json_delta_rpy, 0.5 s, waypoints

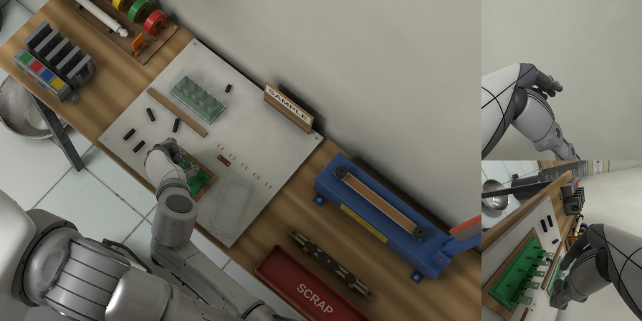R 420 -184 74, 68 -16 -72, 24 97 0, 7, tips 17 34 122, 18 68 123, 7 47 80, -11 43 71. L 441 54 699, 36 -89 -28, -91 -26 -33, 104, tips 9 10 133, 25 -112 135, 7 -113 135, -11 -113 131. Camera -13 -516 1665, 29 13 -95, 44 -90 1

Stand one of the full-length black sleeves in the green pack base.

{"right": {"position": {"x": 26.1, "y": 66.1, "z": -3.8}, "rotation": {"roll": 10.6, "pitch": 38.4, "yaw": 3.8}, "thumb": {"thumb_x": 0.2, "thumb_y": -0.7, "thumb_z": 0.0}, "index": {"index_x": -0.1, "index_y": 0.1, "index_z": -0.1}, "middle": {"middle_x": -0.1, "middle_y": -0.1, "middle_z": -0.7}, "ring": {"ring_x": 0.0, "ring_y": 0.0, "ring_z": 0.1}}, "left": {"position": {"x": 0.9, "y": 0.3, "z": -0.3}, "rotation": {"roll": 0.0, "pitch": 0.0, "yaw": -0.1}}}
